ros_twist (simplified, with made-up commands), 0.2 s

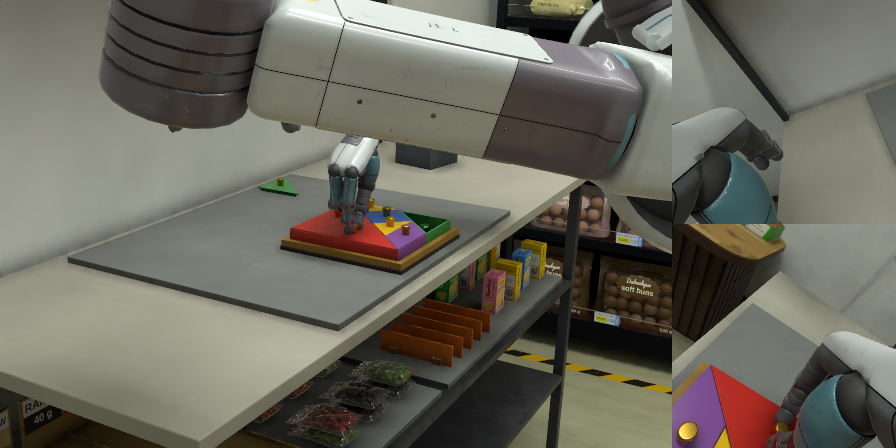R 502 -469 73, 1 3 -100, 37 93 3, 2, tips 22 42 154, 24 73 156, 9 55 79. L 597 -63 325, 0 0 -100, -100 0 0, 119, tips 22 14 152, 30 -130 154, 6 -130 154. Camera 280 1070 549, 15 -94 -30, -99 -17 2

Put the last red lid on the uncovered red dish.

right_twist: {linear: {x: 0.000, y: 0.000, z: 0.000}, angular: {x: 0.00, y: 0.00, z: 0.00}}
right_gripper: {position: 0.000}
right_thumb: {thumb_x: -0.001, thumb_y: -0.006, thumb_z: 0.000}
right_index: {index_x: -0.002, index_y: 0.010, index_z: 0.004}
right_middle: {middle_x: 0.000, middle_y: 0.000, middle_z: 0.000}
left_twist: {linear: {x: 0.000, y: 0.000, z: 0.000}, angular: {x: 0.00, y: 0.00, z: 0.00}}
left_gripper: {position: 0.119}
left_thumb: {thumb_x: 0.000, thumb_y: 0.000, thumb_z: 0.000}
left_index: {index_x: 0.000, index_y: 0.000, index_z: 0.000}
left_middle: {middle_x: 0.000, middle_y: 0.000, middle_z: 0.000}
